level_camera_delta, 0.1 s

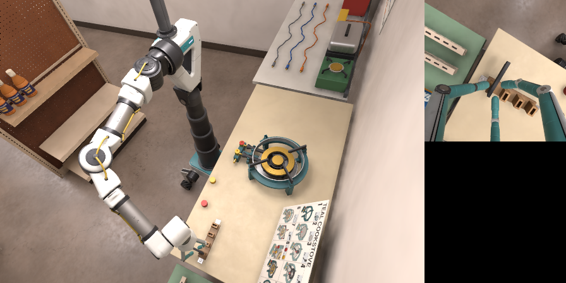R -240 1123 220, 0 100 0, 43 0 90, 26, tips 0 -20 200, 17 9 199, -17 10 199. Base. Camera 1222, -12 82 56, 99 14 0

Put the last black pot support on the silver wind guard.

R500505500500501500500t500500499i500500500m501500500 B500500500
